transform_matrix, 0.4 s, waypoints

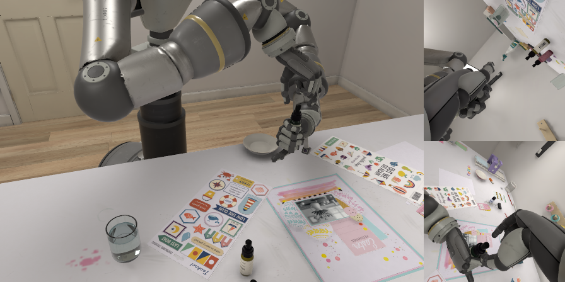R 511 -151 1013, 0 0 -100, 98 19 0, 21, tips 13 16 104, 13 63 105, 6 37 62, -8 34 55, -18 33 50. L 547 -196 921, 64 -76 12, 76 64 -10, 0, tips 45 -84 65, 20 -39 47, 4 -28 51, -10 -27 50, -24 -36 60. Camera 634 -760 1293, -40 74 -54, 88 48 0
right matrix: -0.191 0.981 -0.003 0.511 0.982 0.191 -0.003 -0.151 -0.002 -0.003 -1.000 1.013; gripper: 0.021; thumb: 0.013 0.016 0.104; index: 0.013 0.063 0.105; middle: 0.006 0.037 0.062; ring: -0.008 0.034 0.055; little: -0.018 0.033 0.050
left matrix: -0.002 0.764 0.645 0.547 -0.156 0.637 -0.755 -0.196 -0.988 -0.103 0.118 0.921; gripper: 0.000; thumb: 0.045 -0.084 0.065; index: 0.020 -0.039 0.047; middle: 0.004 -0.028 0.051; ring: -0.010 -0.027 0.050; little: -0.024 -0.036 0.060

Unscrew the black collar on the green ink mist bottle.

right matrix: 0.433 0.902 -0.003 0.511 0.902 -0.433 0.001 -0.151 -0.001 -0.004 -1.000 1.006; thumb: 0.013 0.016 0.105; index: 0.013 0.062 0.105; middle: 0.006 0.036 0.061; little: -0.017 0.033 0.049
left matrix: -0.002 0.766 0.643 0.547 -0.155 0.635 -0.757 -0.196 -0.988 -0.101 0.118 0.921; thumb: 0.046 -0.084 0.065; index: 0.020 -0.040 0.046; middle: 0.004 -0.032 0.047; ring: -0.010 -0.029 0.047; little: -0.024 -0.037 0.059
